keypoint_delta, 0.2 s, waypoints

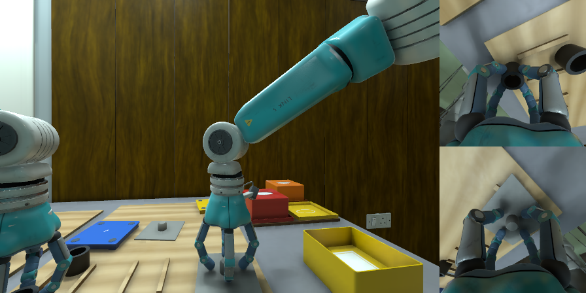R 13 209 303, 0 100 1, 4 1 -100, 42, tips 0 -28 123, 27 0 123, 0 28 123, -28 0 123. L -267 205 223, 1 100 1, -49 0 87, 32, tips 0 22 122, 22 0 122, 0 -23 122, -23 0 122. Base. Head 0 0. Camera 242, 0 0 100, 100 0 0

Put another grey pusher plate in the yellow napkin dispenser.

R500500500500500483499499517t500512500i488500500m500488500r512500500 L500500500507500487493500513t500485493i479500490m500522489r522500489 B500500500
